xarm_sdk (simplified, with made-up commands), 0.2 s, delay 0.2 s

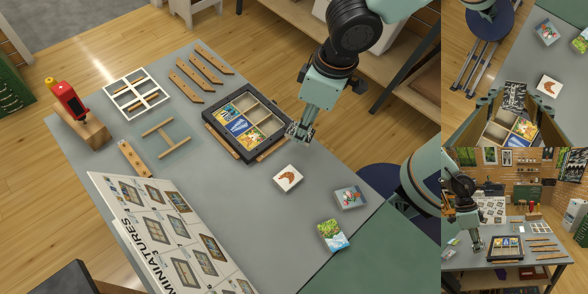R 503 -407 927, 0 1 -100, 93 36 0, 54. Base. Camera 976 -209 1583, -32 -39 -86, -78 62 1
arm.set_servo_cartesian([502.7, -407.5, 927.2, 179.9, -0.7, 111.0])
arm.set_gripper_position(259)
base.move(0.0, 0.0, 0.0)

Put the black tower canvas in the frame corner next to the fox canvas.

arm.set_servo_cartesian([511.5, -445.1, 927.5, 180.1, -0.4, 69.9])
arm.set_gripper_position(231)
